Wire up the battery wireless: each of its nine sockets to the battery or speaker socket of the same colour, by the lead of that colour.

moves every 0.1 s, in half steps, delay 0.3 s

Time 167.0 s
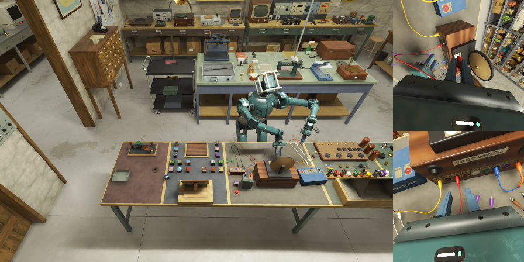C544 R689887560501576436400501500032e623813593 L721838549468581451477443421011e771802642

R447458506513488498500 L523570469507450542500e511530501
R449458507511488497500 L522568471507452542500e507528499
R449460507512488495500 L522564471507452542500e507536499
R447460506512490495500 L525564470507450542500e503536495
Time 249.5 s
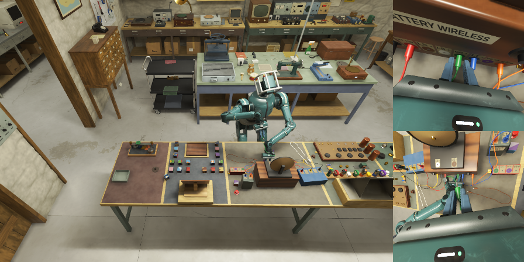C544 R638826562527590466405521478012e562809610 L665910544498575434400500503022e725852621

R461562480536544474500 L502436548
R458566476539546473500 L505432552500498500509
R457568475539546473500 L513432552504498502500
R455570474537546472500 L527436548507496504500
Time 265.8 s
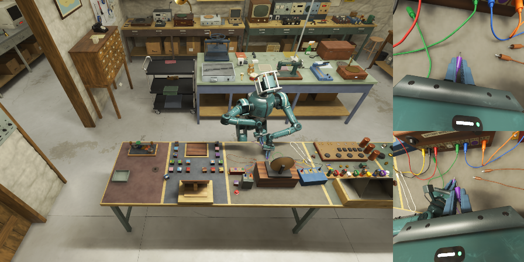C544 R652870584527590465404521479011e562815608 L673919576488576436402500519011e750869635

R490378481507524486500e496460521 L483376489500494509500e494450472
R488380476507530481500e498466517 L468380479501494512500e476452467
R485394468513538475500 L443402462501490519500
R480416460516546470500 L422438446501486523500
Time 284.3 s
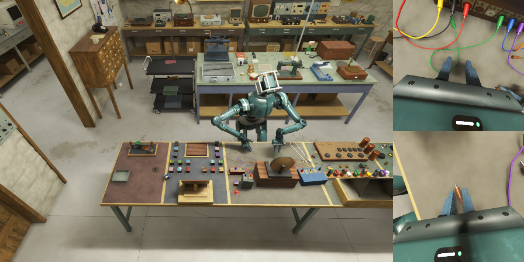C544 R637919603556582487477500403022e544838628 L691894576500595468400500502031e756854630

hold
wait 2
R497480501 L498504504
R496458498500502500500e488478514 L496508507
R497434485504514502500 L495512513
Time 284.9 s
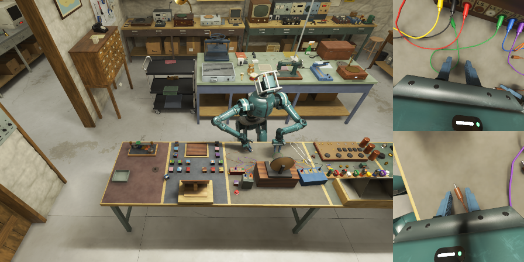C544 R637920603556582487477500403032e544838628 L691895576500595468400500502031e756854630

R497418467510526503500 L495516518
R501412446513540505500 L493520521
R504412432515550506500 L492524523
R507412427516554504500 L493530519
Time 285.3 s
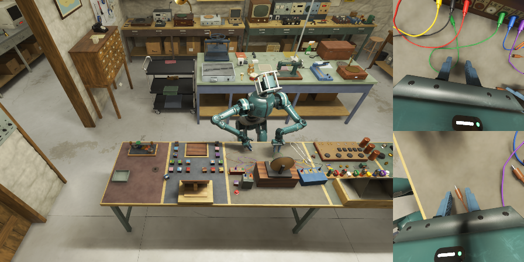C544 R637911601555582485472501404032e542835631 L690896577500595468400500502031e756855630

R505412426514556503500 L495534509
R503412425511556501500e530466459 L496532503
R503412425509556500500 L499526497
R504414428507554499500 L500520496
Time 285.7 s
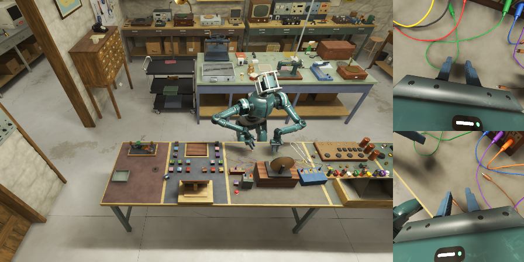C544 R637892588545586477441509420032e543830628 L689901582500595468400500502031e756858632

R503422434505550498500 L501516498
R503438447504542497500 L501510498
R502458465501530498500 L501508498
R502474479500518500500 L501506498
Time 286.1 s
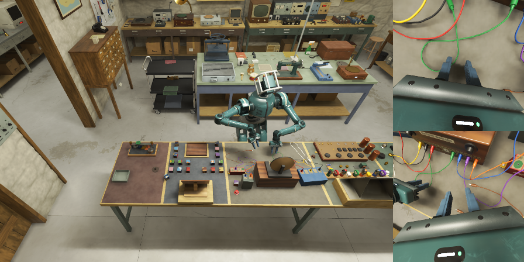C544 R637872572533588467413514452032e550823619 L688907582500595468400500502031e755860633

R500486487500510500500 L501504498
hold
hold
R500500500
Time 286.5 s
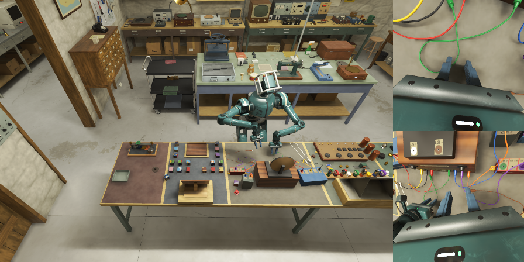C544 R638862563525589461405516474032e555819614 L688909581500595468400500502031e755861633

L500500500
L498502499500500500497
L499512493
L500524487500500500496
L499534479
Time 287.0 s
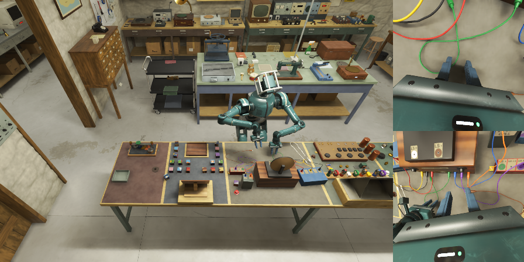C544 R638861563525589461404516476032e556818613 L688910581500595468400500502031e755861633

L499540479
L499536484
L500526491
L500516496
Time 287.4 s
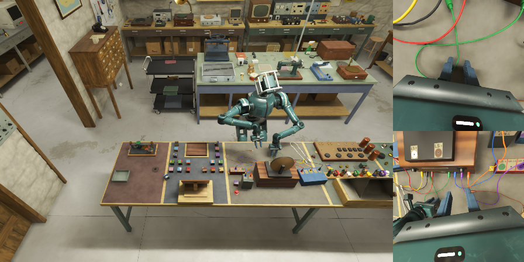C544 R638861563525589461404516476032e555818613 L688915578500595469400500502026e754863633

L498510499
L500506500
hold
hold
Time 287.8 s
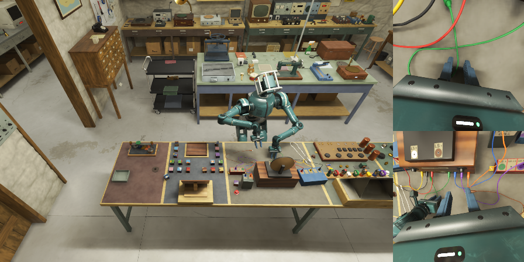C544 R638861563525589461404516476032e555818613 L688920576500595469400500502026e752865633

L500506500500500500474
hold
R501500498500502500500
hold
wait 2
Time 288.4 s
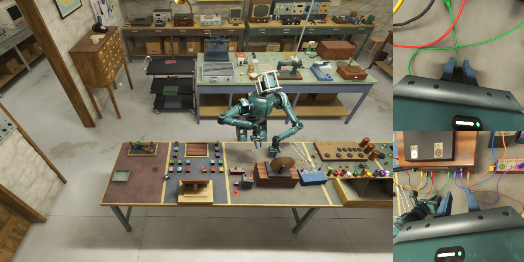C544 R638861563525589461404516476032e555818613 L688920576499595468400500502017e752865634

L499506502
R500500500 L496500516500504500500
L490492536502508501500
L487480552502512501500
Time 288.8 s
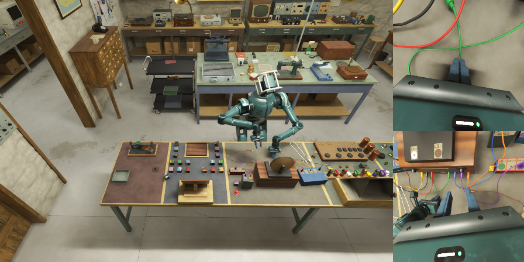C544 R638861563524589461404516477032e556818613 L688920576499595468400500502002e752865634

L485470555500514500500
L481466553500520500500
L476462551501524498500
L471458548501526498500
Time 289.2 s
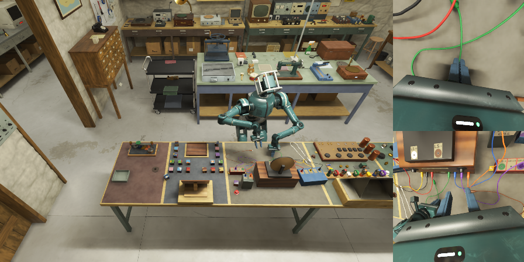C544 R638861563524589461404516477032e556818613 L686918583497595469400500507002e754865635

L472462546502528501500
L482482547502528501500
L496506547500526500500
L502526544500522500500
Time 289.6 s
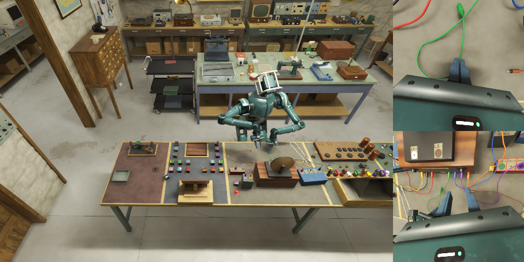C544 R638861563524589461404516477032e556818613 L681910594493595469403501524002e756863635

L505534534500514500500
L509536527502508501500
L507534522
L506530519500500500500
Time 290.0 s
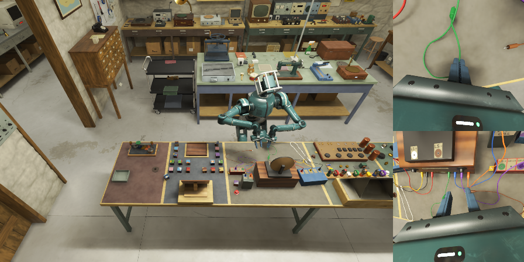C544 R638861563524589461404516477032e556818613 L679910604487595471410500543002e760863637

L505524516500498500529
L503514508500500500500
L502504501
hold
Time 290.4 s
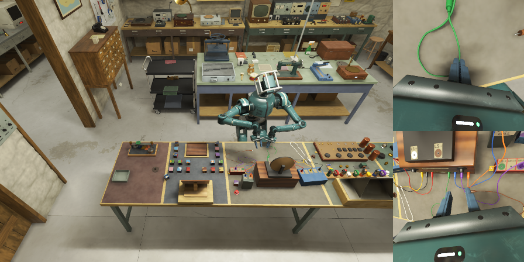C544 R638861563524589461404516477032e556818613 L681917609486595472411500546002e762866641

L500500500
hold
hold
hold
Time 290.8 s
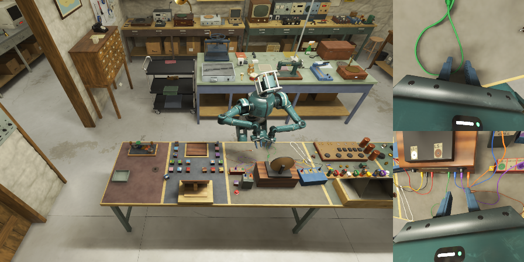C544 R638861563524589461404516477032e556818613 L681919610486595472411500546031e763867642

L498482490500498500500
L496466478500494500497
L495472470500484500500
L496490469500472500500
L495500466500466500500
L495502466500464500497
